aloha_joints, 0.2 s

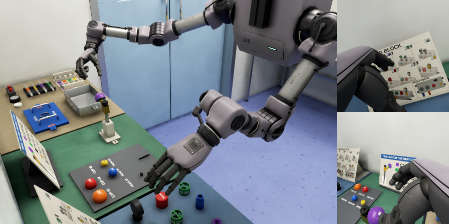R joints 43 50 46 96 -88 -28, 551 -531 283, -1 70 -71, 96 20 18, 59, tips 15 10 124, 24 84 125, 5 84 125, -11 41 66, -27 37 59. L joints 27 -6 102 0 -73 13, 646 209 285, 31 -24 -92, -95 -17 -28, 96, tips 15 12 123, 26 -105 124, 5 -106 125, -16 -106 122, -40 -102 103. Torso joints 588. Base. Camera 964 691 819, -48 -71 -51, -82 57 -1
[0.467, -0.102, 1.777, 0.005, -1.281, 0.235, 1.00, 0.015, 0.012, 0.123, 0.026, -0.105, 0.124, 0.005, -0.106, 0.125, -0.016, -0.106, 0.122, -0.040, -0.102, 0.103, 0.755, 0.875, 0.800, 1.684, -1.534, -0.496, 0.62, 0.015, 0.010, 0.124, 0.024, 0.084, 0.125, 0.005, 0.084, 0.125, -0.011, 0.041, 0.066, -0.027, 0.037, 0.059, 0.588, 0.000, 0.000, 0.000]

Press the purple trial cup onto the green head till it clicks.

done
